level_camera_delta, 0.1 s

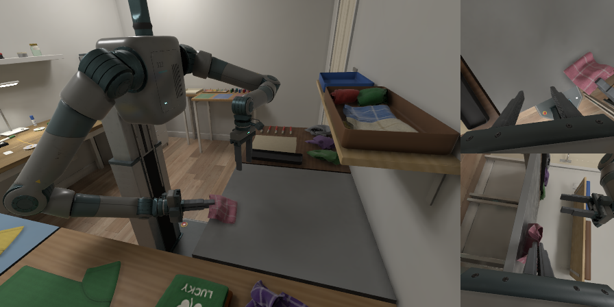R -103 570 677, 99 5 11, 5 -100 0, 3. L 35 489 841, 0 100 0, -58 0 -82, 70. Camera 1377, -2 46 89, 100 5 0

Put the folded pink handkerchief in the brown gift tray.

R522466505499481501499 L529487544500517500500
